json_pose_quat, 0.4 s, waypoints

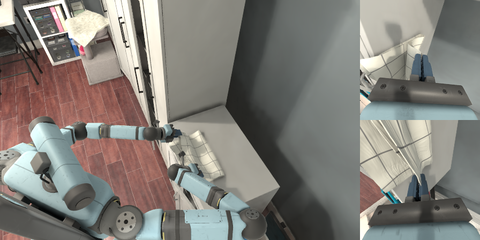R 442 -409 955, 52 -50 -70, 50 -49 72, 3. L 627 -215 953, 63 -62 -47, 34 -33 88, 3. Camera -128 -565 2162, 55 25 -79, 40 -92 -1
{"right": {"position": [0.442, -0.409, 0.955], "rotation": [0.357, 0.849, 0.359, 0.153], "gripper": 0.003}, "left": {"position": [0.627, -0.215, 0.953], "rotation": [0.474, 0.791, 0.333, 0.198], "gripper": 0.003}}

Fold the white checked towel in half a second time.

{"right": {"position": [0.440, -0.407, 0.952], "rotation": [0.359, 0.848, 0.357, 0.155], "gripper": 0.000}, "left": {"position": [0.626, -0.212, 0.949], "rotation": [0.476, 0.788, 0.335, 0.202], "gripper": 0.000}}
